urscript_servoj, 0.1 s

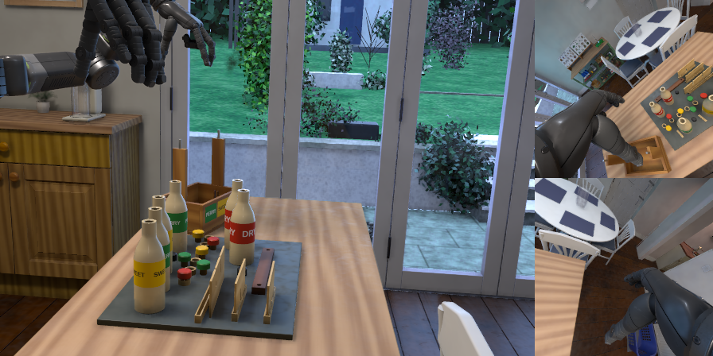R joints 114 38 -82 70 -109 94 -132, 595 -287 461, 0 0 -100, 94 -34 0, 96, tips 15 -12 123, 21 106 124, 4 106 125, -13 107 122, -28 104 102. L joints 94 72 -45 99 82 -104 22, 418 426 454, 0 0 -100, -100 0 0, 96, tips 15 12 123, 24 -105 124, 6 -106 125, -10 -40 68, -22 -39 63. Torso joints 324. Base. Camera 898 -899 494, -19 96 -23, 98 21 4
servoj([1.9974, 0.6594, -1.4226, 1.2222, -1.9097, 1.6420, -2.3083]) # right
rq_move(0) # right
set_thumb([0.015, -0.012, 0.123]) # right
set_index([0.021, 0.106, 0.124]) # right
set_middle([0.004, 0.106, 0.125]) # right
set_ring([-0.013, 0.107, 0.122]) # right
set_little([-0.028, 0.104, 0.102]) # right
servoj([1.6492, 1.2583, -0.7845, 1.7244, 1.4287, -1.8091, 0.3811]) # left
rq_move(0) # left
set_thumb([0.015, 0.012, 0.123]) # left
set_index([0.024, -0.105, 0.124]) # left
set_middle([0.006, -0.106, 0.125]) # left
set_ring([-0.010, -0.040, 0.068]) # left
set_little([-0.022, -0.039, 0.063]) # left
set_torso([0.324])
set_base([0.000, 0.000, 0.0000])

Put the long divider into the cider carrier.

servoj([1.6453, 1.2523, -0.7866, 1.7306, 1.4254, -1.8057, 0.3916]) # left
set_thumb([0.015, 0.009, 0.123]) # left
set_index([0.024, -0.099, 0.125]) # left
set_middle([0.006, -0.102, 0.125]) # left
set_ring([-0.010, -0.041, 0.066]) # left
set_little([-0.021, -0.039, 0.059]) # left
set_base([0.000, 0.000, -0.0005])
